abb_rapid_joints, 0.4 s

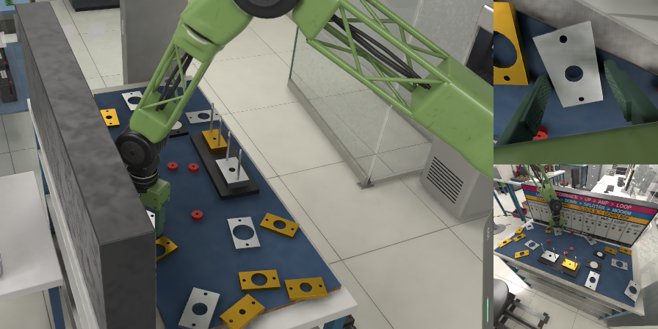R joints -2 59 97 0 24 -80, 903 32 19, 0 0 -100, 99 -14 0, 72. Torso joints 813. Base. Camera 448 895 973, 20 -76 -62, -94 -32 9
MoveAbsJ [-2.2,58.6,97.4,0.3,23.8,-80.2], vmax, fine, tool0;
g_MoveTo 72.0;
Set_torso [812.8];
Set_base [0.0,0.0,0.0];

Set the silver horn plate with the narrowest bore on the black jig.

MoveAbsJ [-2.2,58.6,97.4,0.3,23.7,-80.2], vmax, fine, tool0;
g_MoveTo 29.0;
Set_base [0.0,0.1,0.0];
